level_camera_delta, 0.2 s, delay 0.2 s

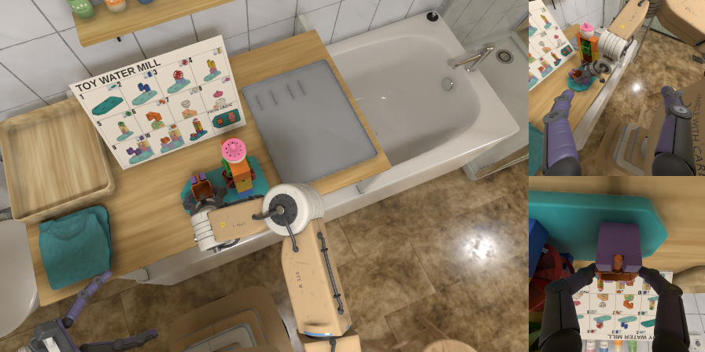R -179 964 277, -26 74 62, -92 0 -38, 49, tips 0 -33 145, 0 32 146. L -252 665 -20, 66 52 54, 71 -21 -67, 126, tips 0 75 146, 0 -74 147. Base. Camera 1880, 0 95 32, 100 0 0

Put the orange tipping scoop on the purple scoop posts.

R501500500500500500502t500498500i500502500 L500500500500500500500 B500500500
